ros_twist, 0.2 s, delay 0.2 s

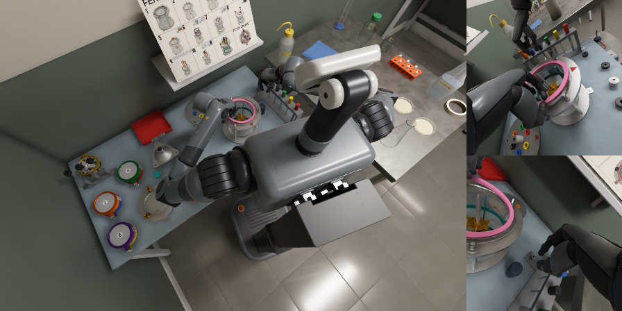R 545 -156 176, 1 0 -100, 86 51 1, 1, tips 17 34 124, 25 59 125, 6 44 75, -13 40 66. L 452 74 173, -4 -1 -100, -50 87 1, 0, tips 17 -36 108, 25 -55 110, 6 -45 63, -14 -43 56. Base. Camera -102 236 1043, 38 -12 -92, -34 -94 -2

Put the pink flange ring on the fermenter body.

right_twist: {linear: {x: 0.000, y: 0.000, z: 0.000}, angular: {x: 0.00, y: 0.00, z: 0.00}}
right_gripper: {position: 0.002}
right_thumb: {thumb_x: 0.000, thumb_y: 0.000, thumb_z: 0.000}
right_index: {index_x: 0.000, index_y: 0.000, index_z: 0.000}
right_middle: {middle_x: 0.000, middle_y: 0.000, middle_z: 0.000}
right_ring: {ring_x: 0.000, ring_y: 0.000, ring_z: 0.000}
left_twist: {linear: {x: 0.003, y: -0.013, z: -0.016}, angular: {x: -0.09, y: -0.01, z: 0.00}}
left_gripper: {position: 0.000}
left_thumb: {thumb_x: 0.000, thumb_y: 0.000, thumb_z: 0.000}
left_index: {index_x: 0.000, index_y: 0.000, index_z: 0.000}
left_middle: {middle_x: 0.000, middle_y: 0.000, middle_z: 0.000}
left_ring: {ring_x: 0.000, ring_y: 0.000, ring_z: 0.000}
cmd_vel: {linear: {x: 0.000, y: 0.000}, angular: {z: 0.00}}
